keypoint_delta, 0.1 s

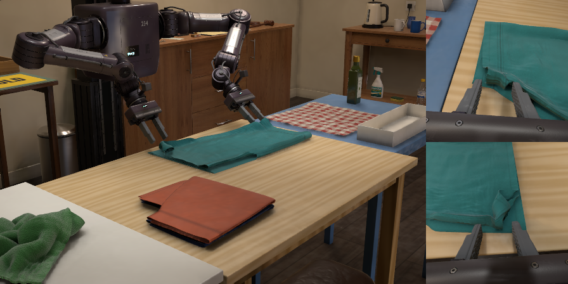R -181 540 1747, 51 74 -44, -66 1 -75, 45. L 152 539 1964, 60 59 -54, -66 0 -75, 45. Base. Camera 582, 0 30 95, 100 1 0

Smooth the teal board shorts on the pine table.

R500473498482520516482519516 L495473504489518510489519510 B500500500
